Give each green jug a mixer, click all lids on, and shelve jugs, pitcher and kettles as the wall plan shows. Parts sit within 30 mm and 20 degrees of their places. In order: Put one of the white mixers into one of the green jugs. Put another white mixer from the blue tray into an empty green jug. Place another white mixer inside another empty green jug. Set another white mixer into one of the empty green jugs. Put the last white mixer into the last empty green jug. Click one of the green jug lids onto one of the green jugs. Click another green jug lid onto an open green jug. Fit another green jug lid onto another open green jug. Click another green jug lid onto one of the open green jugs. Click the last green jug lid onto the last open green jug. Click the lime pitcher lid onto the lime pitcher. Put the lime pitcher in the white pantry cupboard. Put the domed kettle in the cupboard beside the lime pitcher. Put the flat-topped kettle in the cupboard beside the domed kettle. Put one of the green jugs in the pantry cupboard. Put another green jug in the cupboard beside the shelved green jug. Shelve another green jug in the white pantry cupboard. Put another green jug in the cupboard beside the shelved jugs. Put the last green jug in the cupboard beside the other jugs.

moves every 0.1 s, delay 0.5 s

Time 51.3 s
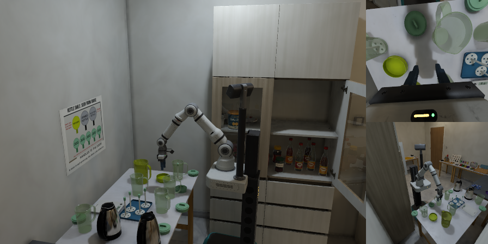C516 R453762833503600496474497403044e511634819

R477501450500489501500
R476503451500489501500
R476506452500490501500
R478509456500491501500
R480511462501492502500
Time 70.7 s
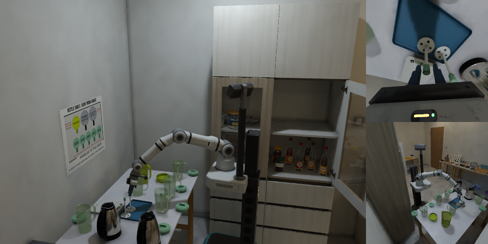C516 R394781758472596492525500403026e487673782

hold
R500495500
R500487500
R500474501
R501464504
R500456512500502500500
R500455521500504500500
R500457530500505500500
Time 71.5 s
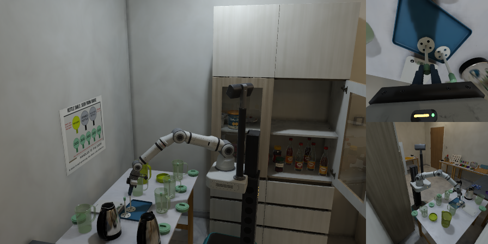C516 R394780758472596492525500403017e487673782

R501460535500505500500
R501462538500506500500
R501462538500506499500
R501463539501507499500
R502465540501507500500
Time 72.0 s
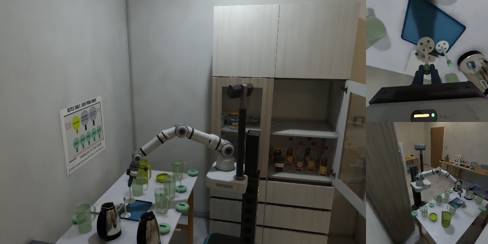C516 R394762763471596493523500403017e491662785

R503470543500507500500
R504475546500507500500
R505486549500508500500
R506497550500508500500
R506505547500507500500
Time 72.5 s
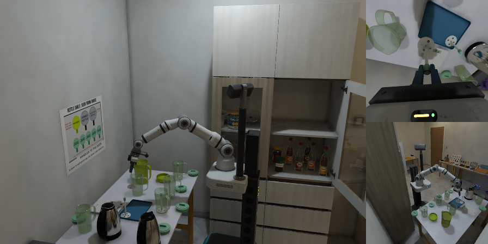C516 R394744780471596495514499401017e497650795

R507509541501506500500
R505508529501504500500
R503505518500502500500
R502503508500501500500
hold
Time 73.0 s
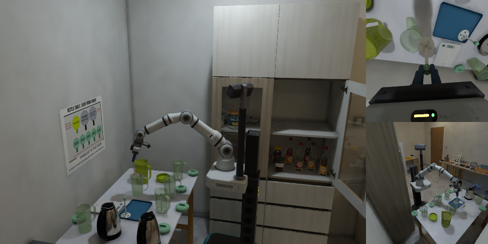C516 R396732803471596499500499400017e502643806

hold
hold
R499505500
R499514500
R499528500
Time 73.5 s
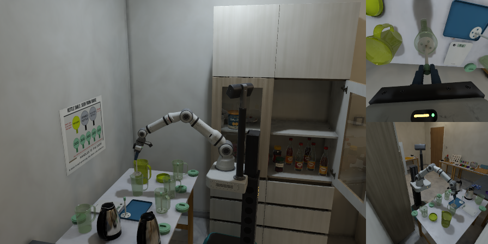C516 R399735820471596502493500400017e502643812

R499539499
R499549499
R499554499
R499556500
R499553500
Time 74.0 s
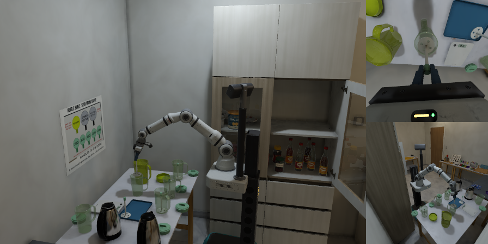C516 R399737820471596502492500400017e501644812

R499545500
R499536500
R500524500
R500516500500500500517
R500507500
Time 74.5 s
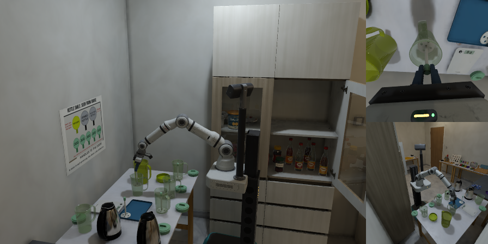C516 R398763819471596502492500400017e493655812

hold
hold
hold
hold
hold
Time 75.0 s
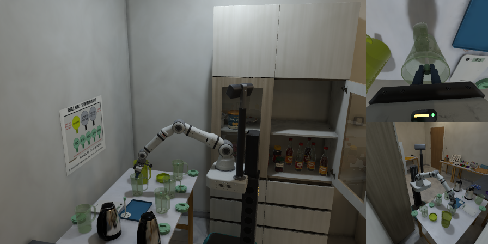C516 R397780819471596502492500400017e488665812

hold
R501493500
R501485500
R500470500
R500461496500499500510
R498460482500497500500
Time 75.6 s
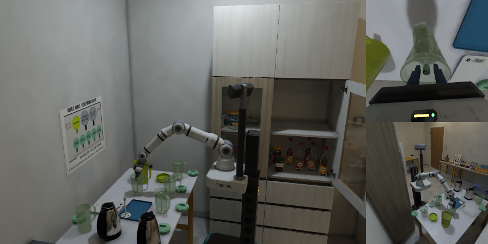C516 R397781819471596502492500400034e487665812

R497469465499495499500
R494483451499493499500
R494495445499491500500
R494502442499491500500
R494503441499491499500
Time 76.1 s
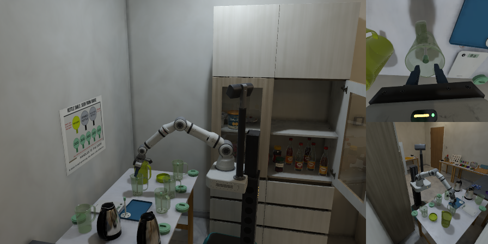C516 R397768818471596502493500400041e491659812

R493502441500491499500
R494502442500491500500
R494502443500492501500
R495502443499492500500
R494502442499492500500
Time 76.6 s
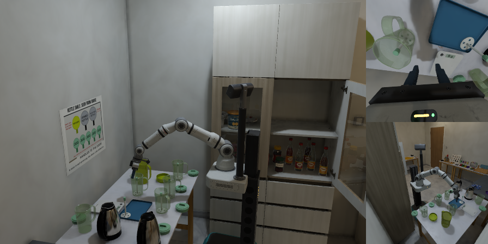C516 R395762795471596497505499400044e492657801

R495503443499492501500
R495507447500492501500
R495510453501493501500
R496511467501495501500
R497509480500497501500
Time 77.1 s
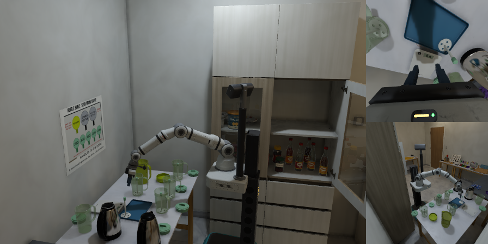C516 R391763762473596492522498402044e489665787

R499504492
hold
hold
hold
hold
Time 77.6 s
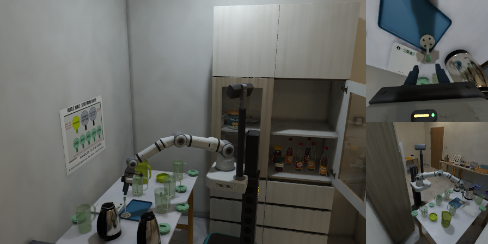C516 R389767740473596490533500406044e488678774

hold
R500505500
R500511500
R499521500501500500500
R498526501
R499525501
R499516500
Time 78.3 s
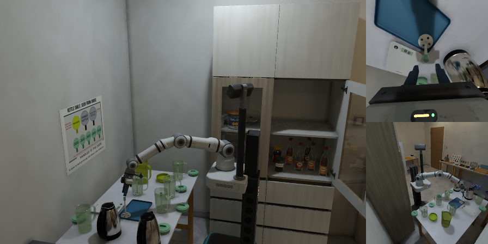C516 R389769738473596490534499406044e487680773

R500507500
R501503500
hold
R500500500500500500460
R500499500500500500460
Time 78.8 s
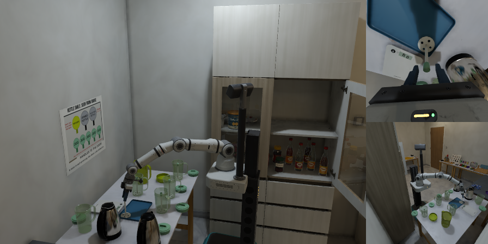C516 R388779738473596490534500406044e486687773

R500500500500500500460
hold
hold
hold
hold
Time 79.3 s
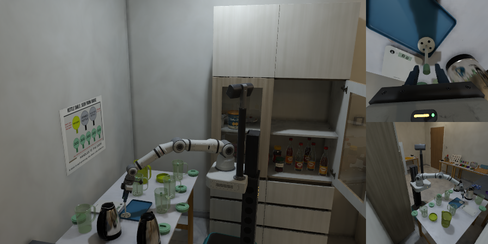C516 R388781738472596490534500406037e486688772

hold
R501493500
R501484501
R501470503
R501460507500501500500
R503456520500503500500
R507459534500505500500
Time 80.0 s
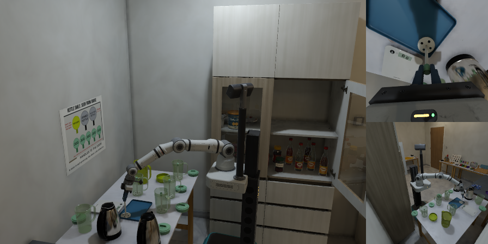C516 R388781738473596490534500406017e485688772

R509464544500506500500
R511468547500506500500
R511471549500507499500
R512471549500507499500
R513472549500507500500
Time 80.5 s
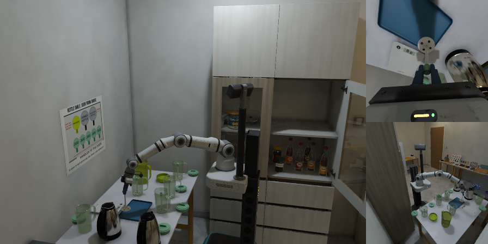C516 R389766742472596491532500405017e488676775

R514472548500507500500
R516473549500508500500
R517473549501508499500
R518474549501508499500
R519475548500508500500
